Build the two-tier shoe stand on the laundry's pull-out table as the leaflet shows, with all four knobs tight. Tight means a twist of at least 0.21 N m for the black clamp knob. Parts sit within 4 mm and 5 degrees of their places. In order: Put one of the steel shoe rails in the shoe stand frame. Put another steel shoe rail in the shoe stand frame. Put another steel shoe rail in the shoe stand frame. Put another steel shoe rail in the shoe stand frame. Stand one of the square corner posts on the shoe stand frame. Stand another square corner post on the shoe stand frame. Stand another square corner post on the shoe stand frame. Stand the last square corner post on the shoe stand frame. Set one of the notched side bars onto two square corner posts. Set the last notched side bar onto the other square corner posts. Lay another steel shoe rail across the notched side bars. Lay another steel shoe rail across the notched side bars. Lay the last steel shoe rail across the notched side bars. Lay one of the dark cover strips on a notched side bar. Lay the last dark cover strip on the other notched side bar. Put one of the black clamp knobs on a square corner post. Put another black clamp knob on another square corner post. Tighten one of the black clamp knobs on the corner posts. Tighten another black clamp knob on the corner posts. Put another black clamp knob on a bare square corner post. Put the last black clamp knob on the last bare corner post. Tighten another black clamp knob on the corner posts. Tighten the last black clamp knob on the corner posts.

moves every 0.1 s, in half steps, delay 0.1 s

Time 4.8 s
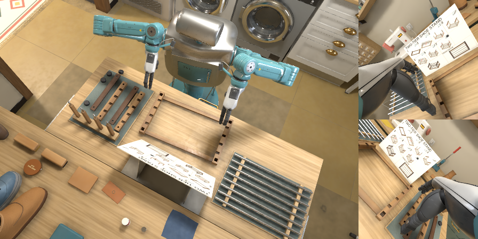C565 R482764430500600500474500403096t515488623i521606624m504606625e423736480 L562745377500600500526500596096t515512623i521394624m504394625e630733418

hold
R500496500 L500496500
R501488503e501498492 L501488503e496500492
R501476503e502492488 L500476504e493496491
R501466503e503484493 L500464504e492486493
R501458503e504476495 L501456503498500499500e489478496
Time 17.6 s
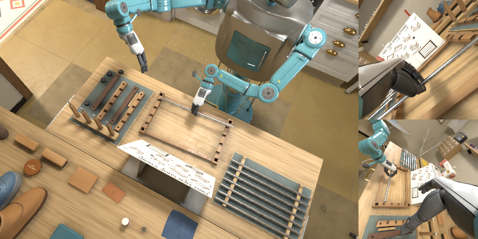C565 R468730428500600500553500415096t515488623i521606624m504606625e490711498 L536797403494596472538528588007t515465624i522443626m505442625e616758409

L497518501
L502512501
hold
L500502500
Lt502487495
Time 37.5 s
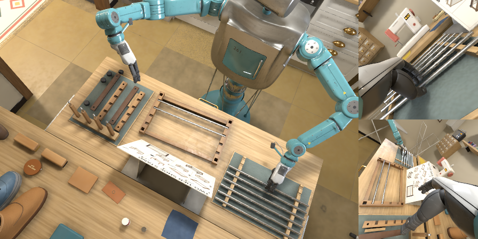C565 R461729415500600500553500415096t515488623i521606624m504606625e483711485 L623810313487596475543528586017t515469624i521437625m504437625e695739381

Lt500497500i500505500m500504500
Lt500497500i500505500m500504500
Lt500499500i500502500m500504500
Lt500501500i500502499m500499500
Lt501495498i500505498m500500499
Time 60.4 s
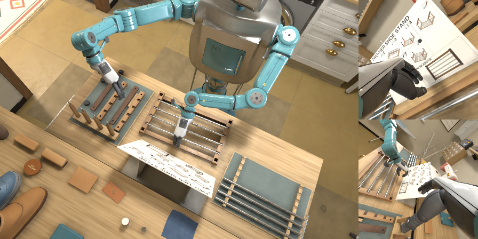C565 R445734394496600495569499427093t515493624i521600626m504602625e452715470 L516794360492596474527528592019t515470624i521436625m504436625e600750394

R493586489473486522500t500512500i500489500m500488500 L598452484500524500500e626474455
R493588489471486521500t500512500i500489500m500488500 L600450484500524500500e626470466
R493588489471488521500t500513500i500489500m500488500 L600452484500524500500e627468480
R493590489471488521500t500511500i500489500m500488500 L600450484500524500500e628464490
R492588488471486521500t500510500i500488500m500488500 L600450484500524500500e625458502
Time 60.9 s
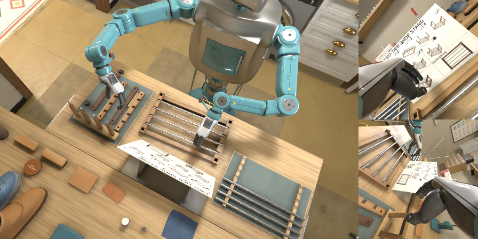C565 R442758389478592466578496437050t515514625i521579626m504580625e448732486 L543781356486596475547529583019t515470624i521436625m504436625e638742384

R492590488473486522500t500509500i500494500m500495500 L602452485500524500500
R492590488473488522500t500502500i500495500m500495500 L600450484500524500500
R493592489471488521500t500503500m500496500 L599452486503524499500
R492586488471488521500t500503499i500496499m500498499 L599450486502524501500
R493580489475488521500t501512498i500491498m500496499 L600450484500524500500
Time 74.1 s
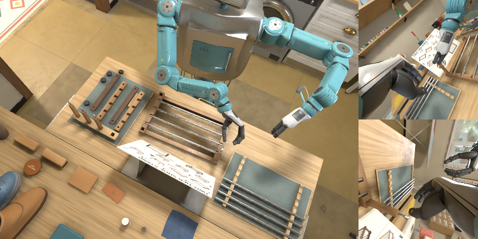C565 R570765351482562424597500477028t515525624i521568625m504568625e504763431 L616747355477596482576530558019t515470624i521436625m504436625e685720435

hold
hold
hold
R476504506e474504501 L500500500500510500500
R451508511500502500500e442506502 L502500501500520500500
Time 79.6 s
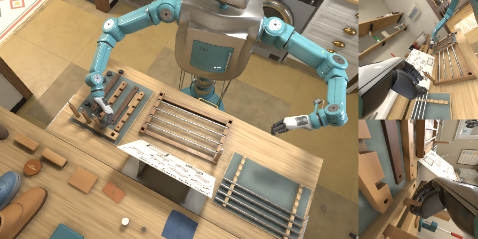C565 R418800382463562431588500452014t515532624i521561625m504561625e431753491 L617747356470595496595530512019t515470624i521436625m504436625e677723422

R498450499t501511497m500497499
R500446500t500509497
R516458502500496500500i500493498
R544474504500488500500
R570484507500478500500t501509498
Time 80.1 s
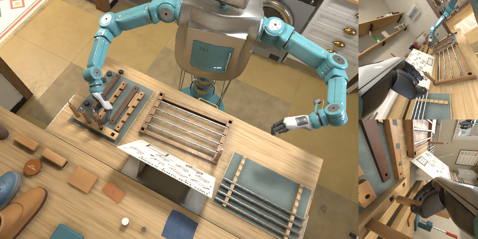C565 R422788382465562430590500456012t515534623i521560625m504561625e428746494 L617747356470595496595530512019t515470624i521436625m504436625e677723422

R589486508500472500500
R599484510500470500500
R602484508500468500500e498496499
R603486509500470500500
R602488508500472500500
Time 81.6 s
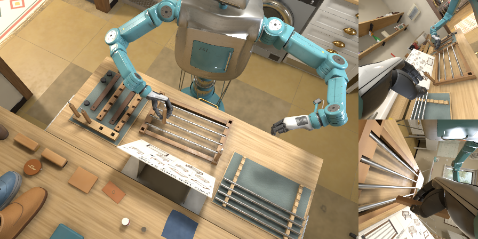C565 R502784388527562426594501535012t515534624i521560625m504561625e437759476 L617747355470595496595530512019t515470624i521436625m504436625e677723422

R604502507501470498500
R602502506500468500500
R602502506500468500500
R602504506500470500500
R604504507500470500500
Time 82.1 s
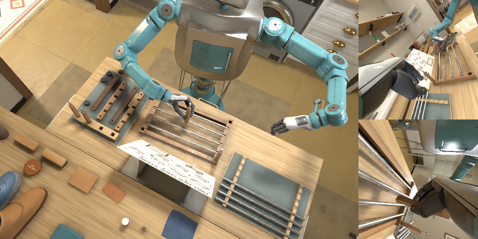C565 R530785390547562437580501560012t515534624i521560625m504561625e450766460 L617747355470595496595530512019t515470624i521436625m504436625e677723422

R602502506500468500500e561508435
R603502505500468500500e565502435
R603502505500470500500
R604502507500470500500
R604502507500470500500
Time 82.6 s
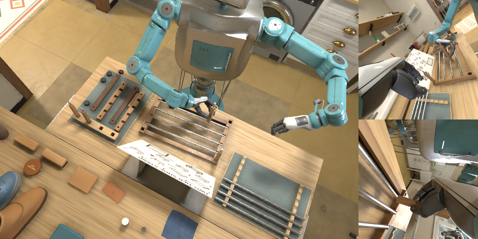C565 R558786392563562453560501580012t515534624i521560625m504561625e468767444 L617747356470595496595530512019t515470624i521436625m504436625e677723422

R600502506500470500500
R592504505500472500500
R576502503500478500500
R554500503500484500500
R531506503500492500500
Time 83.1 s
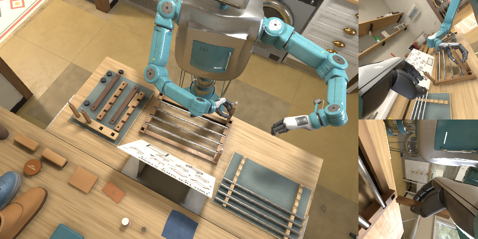C565 R581786394572562468540500592012t515534624i521560625m504561625e488764434 L617747355470595496595530512019t515470624i521436625m504436625e677723422

R513516500
R502518501
R500512500
hold
hold
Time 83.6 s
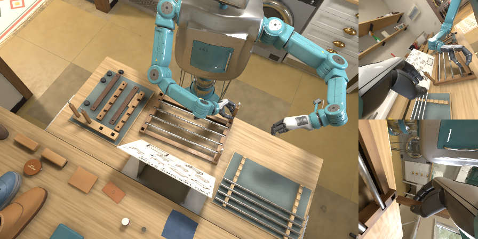C565 R582789394572562469539500592012t515534624i521560625m504561625e490765434 L617747356470595496595530512019t515470624i521436625m504436625e677723422

hold
R498506499503502499500
R499514497505504498500
R499518497
R500520500
R500522500
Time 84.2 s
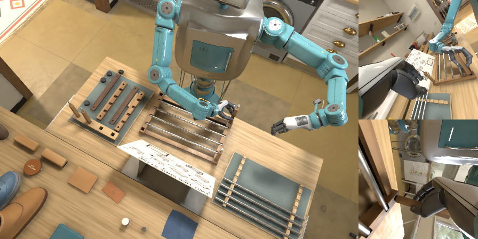C565 R582792394572562469541498591012t515534624i521560625m504561625e491767435 L617747356470595496595530512019t515470624i521436625m504436625e677723422

R500520500
R500512500
hold
hold
hold
R498516499501500503500
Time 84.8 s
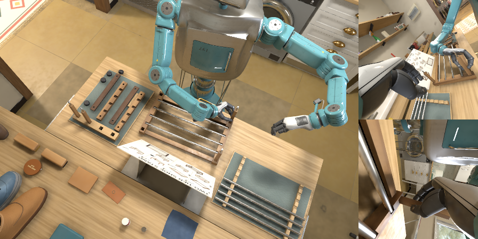C565 R582795394572562469541498591012t515534624i521560625m504561625e491768436 L617747356470595496595530512019t515470624i521436625m504436625e677723422

R498528499t501507498i500495499m500498499
R500522500t500502500i500498500m500499500
R500510500t500499500i500501500m500501500
Rt500499500i500501500m500501500
Rt500499500i500502500m500502500
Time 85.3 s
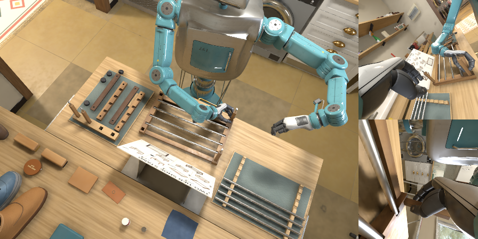C565 R582799394572563469541498591014t515533624i521561625m504562625e492769436 L617747356470595496595530512019t515470624i521436625m504436625e677723422

Rt500498500i500503500m500503500
Rt500494500i500506500m500506500
hold
hold
hold
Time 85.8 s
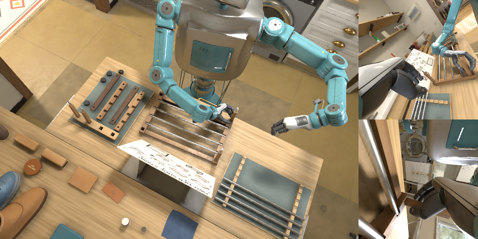C565 R582800394572563469541498591026t515527624i521567625m504568625e492769436 L617747356470595496595530512019t515470624i521436625m504436625e677723422

hold
Re511508506
Re517514511
hold
hold
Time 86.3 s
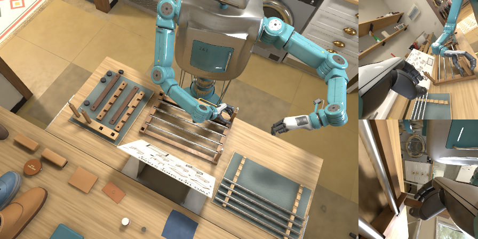C565 R582800394572563469541498591027t515526624i521568625m504568625e494770438 L617747356470595496595530512019t515470624i521436625m504436625e677723422

hold
R483494506
R467488513
R462488516
R465490513
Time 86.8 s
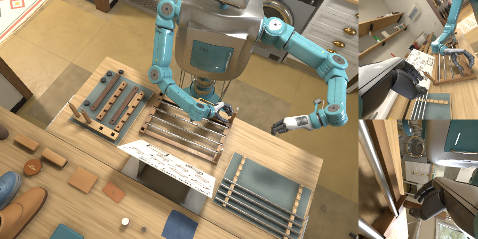C565 R578798395571563469541498591027t515526624i521568625m504568625e491771439 L617747356470595496595530512019t515470624i521436625m504436625e677723422

R459494508502506501500
R447496506502514501500
R424498503500520500500
R407498503498526499500
R396498504498530499500
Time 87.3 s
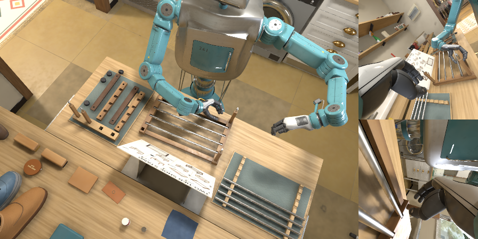C565 R562797397567563461551498586027t515526624i521568625m504568625e478774445 L617747356470595496595530512019t515470624i521436625m504436625e677723422

R393498505500530500500
R392498504500530500500
R392498502500530500500
R392498502500530500500
R394498503500530500500
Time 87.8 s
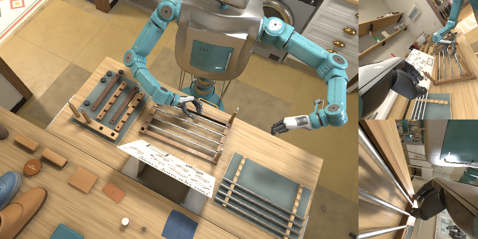C565 R534796397554563444573499568027t515526624i521568625m504568625e457774463 L617747356470595496595530512019t515470624i521436625m504436625e677723422

R394498503500530500500
R394498503500530500500
R392498502500530500500
R394498503500530500500
R394500503500532500500
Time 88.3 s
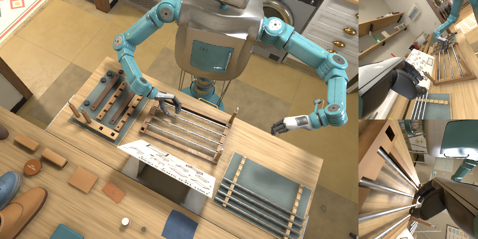C565 R505795398536563431589498546027t515526624i521568625m504568625e443768481 L617747356470595496595530512019t515470624i521436625m504436625e677723422

R394500503497532501500
R392498502497530501500
R393498500500530500500
R393498500500532500500
R393498500499532502500e481464538
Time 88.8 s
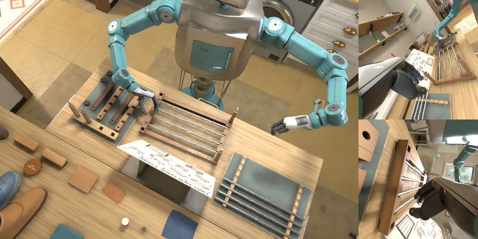C565 R476795398516562424598499519027t515526624i521568625m504568625e435760496 L617747356470595496595530512019t515470624i521436625m504436625e677723422

R395498501499530502500e484466532
R395498501500530500500
R393498500500532500500
R393498500499532502500
R395498501499532502500e497486514
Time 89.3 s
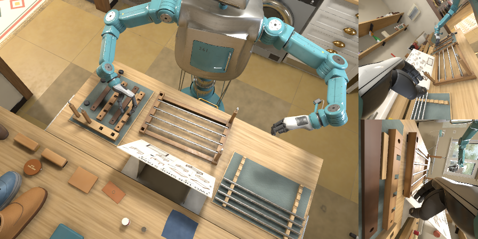C565 R447794398494562422600499491027t515526624i521568625m504568625e432752505 L617747356470595496595530512019t515470624i521436625m504436625e677723422

R393498500499532502500e496488509
R393498500500530500500e497492503
R397500500500530500500e497496497
R409498498499528502500e498496495
R423498499499524502500e496496492
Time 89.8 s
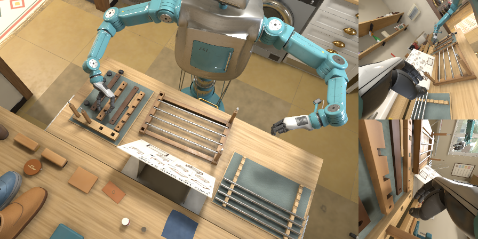C565 R416794399471562427593499463027t515526624i521568625m504568625e431750506 L617747355470595496595530512019t515470624i521436625m504436625e677723422

R444498500500516500500
R462502499500512500500
R481512499
R496518500
R500516500
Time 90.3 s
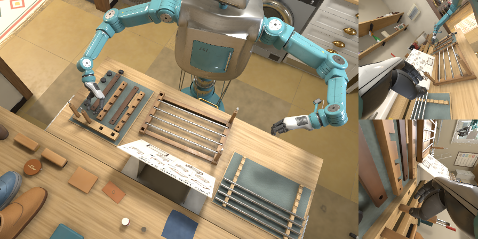C565 R407795399464562430589499454027t515526624i521568625m504568625e432751504 L617747356470595496595530512019t515470624i521436625m504436625e677723422

hold
hold
hold
R494506487
R488510476
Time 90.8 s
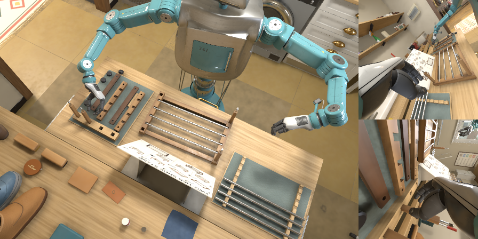C565 R407797398464562430589499454027t515526624i521568625m504568625e432753503 L617747356470595496595530512019t515470624i521436625m504436625e677723422

R485512471501500503500
R485512471
R487510472
R488510474t500503500i500497500m500497500
R491506484t500506500i500491500m500491500
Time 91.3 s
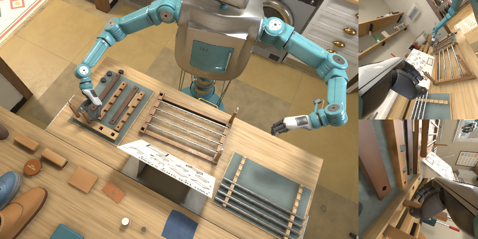C565 R404799391464562430589500454027t515526624i521568625m504568625e433756495 L617747356470595496595530512019t515470624i521436625m504436625e677723422

R496502494i500492500m500490500
Rt500504500i500494500m501494500
Rt500504500i500496500m501496500
Rt501503499i500497499m500499499
Rt501508498i499495498m500498499
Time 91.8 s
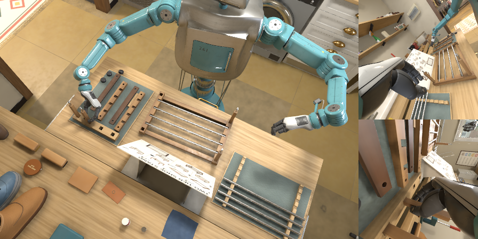C565 R403800390464562430589500454013t515531625i521560626m504559626e433757492 L617747356470595496595530512019t515470624i521436625m504436625e677723422

Rt501512496i499493497m500497498
R500488500
R500466500t501512496i500492497m500495498
R500450500t501511497
R500448500
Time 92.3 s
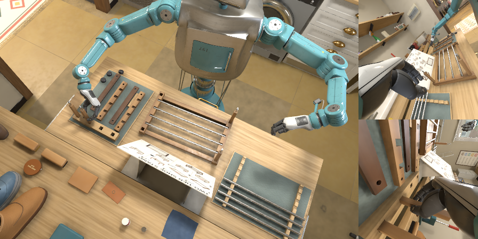C565 R403794390464562430589500454011t515533624i521559625m504559625e432754493 L617747356470595496595530512019t515470624i521436625m504436625e677723422

R516458497e487472517
R544472495e489474524
R573482493500498500500e492478527
R591482491500496500500e492476522
R600482489498496499500e490474515
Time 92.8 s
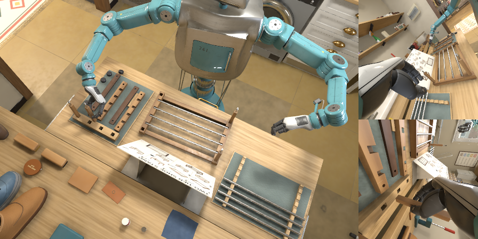C565 R416786388464562430589501455011t515532624i521559625m504559625e429747499 L617747356470595496595530512019t515470624i521436625m504436625e677723422

R605484488498496499500e491474507
R605488488501496498500e493480497
R605492488501494498500
R605498488
R607504489500496500500
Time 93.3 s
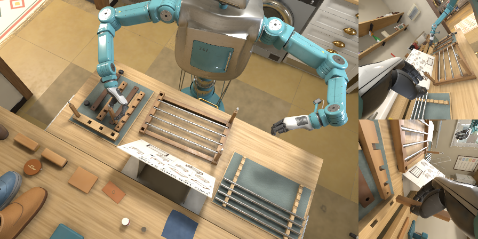C565 R443784385467562429591501458011t515532624i521559625m504559625e428744498 L617747356470595496595530512019t515470624i521436625m504436625e677723422

R605508488498496499500
R602510489498496499500
R590510489500496500500
R572506491
R547508494
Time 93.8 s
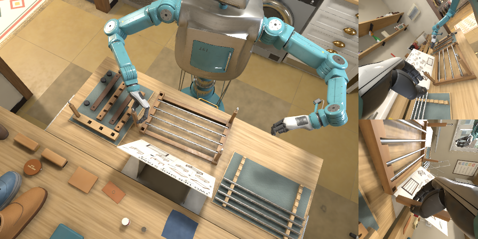C565 R466786382469561427592500461011t515532624i521558625m504559625e433756492 L617747356470595496595530512019t515470624i521436625m504436625e677723422

R522518500
R504520501
R497514501
hold
hold
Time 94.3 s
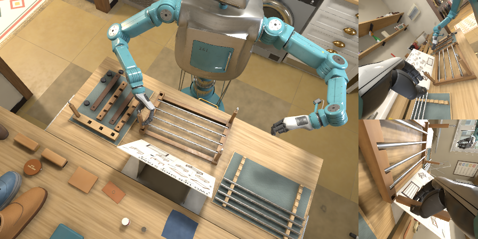C565 R470789382469561427592500461011t515532624i521558625m504559625e436761491 L617747356470595496595530512019t515470624i521436625m504436625e677723422

hold
R501506498501498503500
R501512498501496503500
R501518498501496503500
R500520500
R502520501
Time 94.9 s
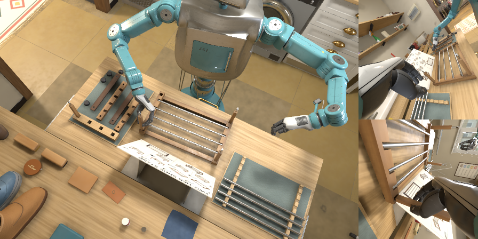C565 R471793382469561427593502463011t515532624i521558625m504559625e436761490 L617747356470595496595530512019t515470624i521436625m504436625e677723422

R502520501
R500514500
hold
hold
hold
R500514500
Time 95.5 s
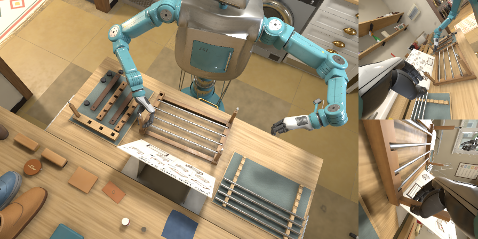C565 R471796382470562427593502463011t515532624i521559625m504559625e437762490 L617747356470595496595530512019t515470624i521436625m504436625e677723422

R501528503500502500500t501509498i499495499m500497499
R501524503t500503500i500498500m500499500
R500508500500500500500t500499500i500501500m500501500
Rt500499500m500501500
Rt500498499i500502499m500502499
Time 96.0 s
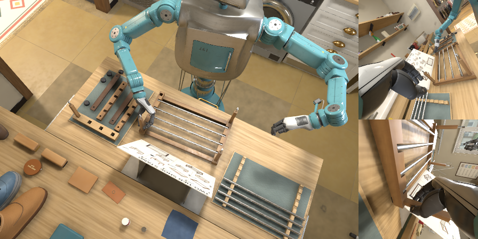C565 R471799382469561427593502463014t515531625i521560626m504560626e438764491 L617747356470595496595530512019t515470624i521436625m504436625e677723422

Rt500498500i500502500m500503500
Rt500495500i500506500m500507500
Ri500507500m500507500
hold
hold
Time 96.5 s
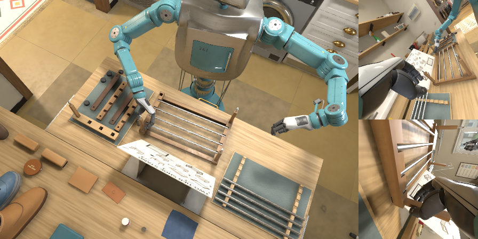C565 R471799382469562427593502463025t515526624i521565625m504566625e438764491 L617747356470595496595530512019t515470624i521436625m504436625e677723422

R505496510
R511492528e500502523
R514488535
R513488535
R505488532504504495500
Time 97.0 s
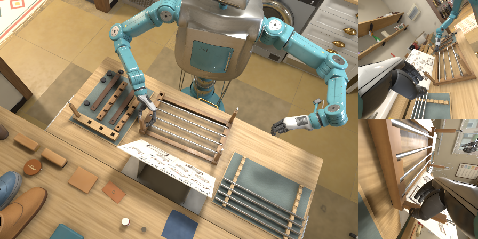C565 R473798386469562427593502463028t515525624i521568625m504568625e438764495 L617747356470595496595530512019t515470624i521436625m504436625e677723422

R497488531511508489500
R487482534515514484500
R482480536519518479500
R479478533522518476500
R477478526522518476500
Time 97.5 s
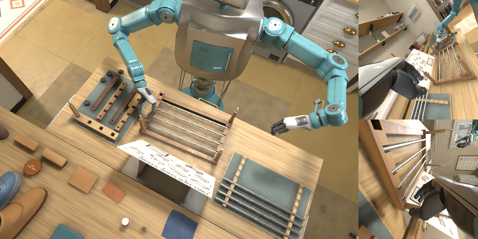C565 R471794396470571437589496454028t515525624i521568625m504568625e435759501 L617747356470595496595530512019t515470624i521436625m504436625e677723422

R475478514520520475500
R473478505518520475500
R470480495516520474500
R469480486516518474500
R466480477514518473500
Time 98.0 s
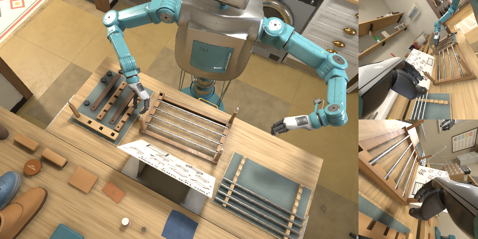C565 R464789399481588457576485437028t515525624i521568625m504568625e430750501 L617747356470595496595530512019t515470624i521436625m504436625e677723422

R464480470514518473500
R469482469512516475500
R476486472510514480500
R486492482506510489500
R492496493
